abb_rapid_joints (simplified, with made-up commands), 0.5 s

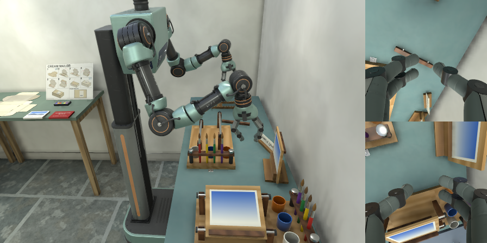R joints 13 18 110 21 -111 16, 497 -310 238, 19 2 -98, 97 -16 19, 36, tips 0 -27 146, 12 26 146, -12 26 146. L joints 8 24 114 28 -108 -153, 472 317 227, 19 -4 -98, 94 28 17, 20, tips 0 19 145, 12 -18 147, -12 -18 146. Torso joints 865. Base. Camera 355 -1141 767, -12 87 -48, 99 10 -6
T_ROB_R: MoveAbsJ [13.3,18.5,109.8,21.1,-110.8,16.4], v10, fine, tool0;
T_ROB_R: g_MoveTo 35.9;
T_ROB_R: Set_thumb [0.0,-27.4,145.5];
T_ROB_R: Set_index [11.5,25.6,146.2];
T_ROB_R: Set_middle [-11.5,25.6,146.4];
T_ROB_L: MoveAbsJ [7.7,24.0,113.6,27.8,-107.5,-153.3], v10, fine, tool0;
T_ROB_L: g_MoveTo 19.8;
T_ROB_L: Set_thumb [0.0,18.9,145.2];
T_ROB_L: Set_index [11.5,-17.9,147.0];
T_ROB_L: Set_middle [-11.5,-18.2,146.2];
Set_torso [864.8];
Set_base [0.0,0.0,0.0];

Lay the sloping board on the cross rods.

T_ROB_R: MoveAbsJ [34.4,3.6,81.0,3.8,-110.9,10.5], v300, fine, tool0;
T_ROB_R: g_MoveTo 45.3;
T_ROB_R: Set_thumb [0.0,-31.9,145.4];
T_ROB_R: Set_index [11.5,30.6,146.1];
T_ROB_R: Set_middle [-11.5,30.5,146.3];
T_ROB_L: MoveAbsJ [7.6,24.1,113.8,27.9,-107.5,-153.2], v10, fine, tool0;
T_ROB_L: g_MoveTo 19.7;
T_ROB_L: Set_thumb [0.0,18.5,145.3];
T_ROB_L: Set_index [11.5,-18.0,146.9];
T_ROB_L: Set_middle [-11.5,-18.7,146.4];
Set_base [0.1,0.1,0.0];
